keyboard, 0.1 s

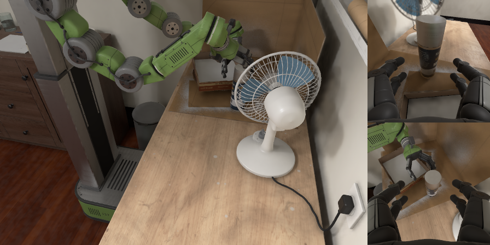R 170 463 904, 40 68 62, 84 0 -54, 96, tips 18 -56 147, 18 56 147, -18 56 147, -18 -56 146. L 230 610 1045, -2 42 -91, -100 -2 1, 99, tips 18 57 147, 18 -57 146, -18 -57 146, -18 57 147. Camera 746, -1 65 76, 100 2 0

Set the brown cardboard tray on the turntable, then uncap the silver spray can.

R> d1 f1 w1 L> f1 s2 e1
